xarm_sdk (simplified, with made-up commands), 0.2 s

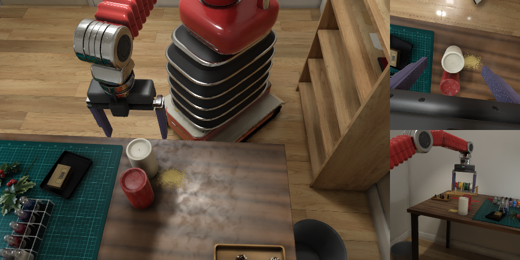R 669 383 180, 0 0 -100, -71 70 0, 128. Camera 812 810 799, -34 -45 -83, -76 65 -4
arm.set_servo_cartesian([668.8, 383.4, 179.7, -180.0, -0.3, -134.7])
arm.set_gripper_position(849)

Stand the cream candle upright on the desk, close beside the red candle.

arm.set_servo_cartesian([644.3, 369.2, 205.4, -180.0, -0.4, -134.8])
